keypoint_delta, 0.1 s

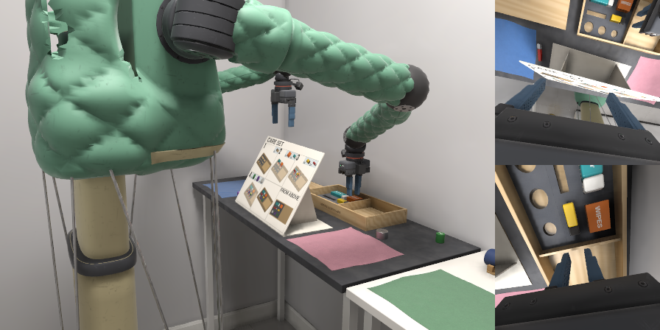R 392 457 1597, 0 100 0, 89 0 45, 26. L 132 201 1672, 0 100 0, 43 0 -90, 110. Base. Camera 537, 0 21 98, 100 1 0

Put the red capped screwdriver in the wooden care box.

R501499499 L501498520483500535517500462 B500500500
